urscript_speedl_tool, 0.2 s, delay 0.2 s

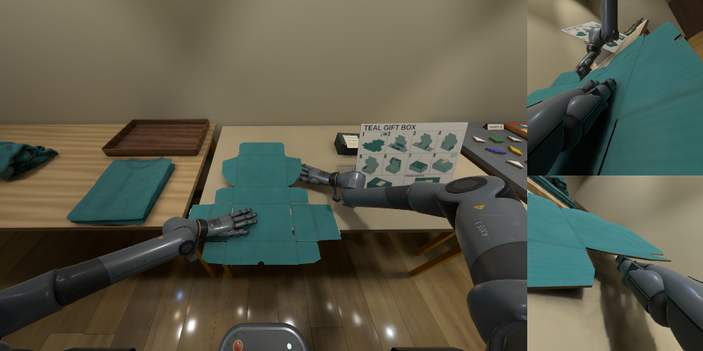R 194 617 554, -34 90 27, -70 -43 57, 27, tips 56 104 74, 33 142 97, 6 152 102, -22 144 97. L -113 647 322, 29 94 17, -84 33 -43, 31, tips 58 -103 74, 34 -145 92, 6 -156 98, -22 -146 95. Base. Head 0 45. Camera 1380, 0 71 71, 100 0 0

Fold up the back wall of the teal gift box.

speedl(in_tool([0.064, 0.021, -0.078, 0.14, 0.24, -0.54]), a=5) # right
rq_move(183) # right
set_thumb([0.009, -0.003, 0.001]) # right
set_index([0.000, 0.000, 0.000]) # right
set_middle([0.000, 0.000, 0.000]) # right
set_ring([0.000, 0.000, 0.000]) # right
speedl(in_tool([0.000, 0.000, 0.000, 0.00, 0.00, 0.00]), a=5) # left
rq_move(214) # left
set_thumb([0.000, 0.000, 0.000]) # left
set_index([0.000, 0.002, 0.006]) # left
set_middle([0.000, 0.007, 0.003]) # left
set_ring([0.000, 0.000, 0.000]) # left
set_base([0.000, 0.000, 0.00])
set_head([0.00, 0.00])
